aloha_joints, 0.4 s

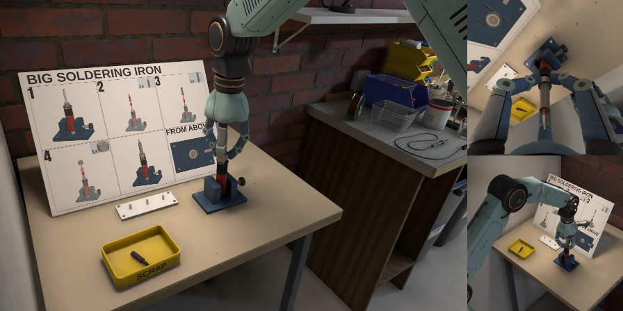R joints -6 36 85 -1 52 161, 551 60 126, 0 0 -100, -90 -44 0, 17, tips 0 -17 146, 14 8 146, -15 8 147. Torso joints 271. Base. Camera -31 351 491, 76 -42 -49, -43 -90 9
[-0.106, 0.620, 1.477, -0.020, 0.901, 2.809, 0.12, 0.000, -0.017, 0.146, 0.014, 0.008, 0.146, -0.015, 0.008, 0.147, 0.271, 0.000, 0.000, 0.000]

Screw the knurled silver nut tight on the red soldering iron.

[-0.106, 0.620, 1.477, -0.019, 0.901, 2.495, 0.19, 0.000, -0.020, 0.146, 0.019, 0.010, 0.146, -0.020, 0.011, 0.147, 0.271, 0.000, 0.000, 0.000]
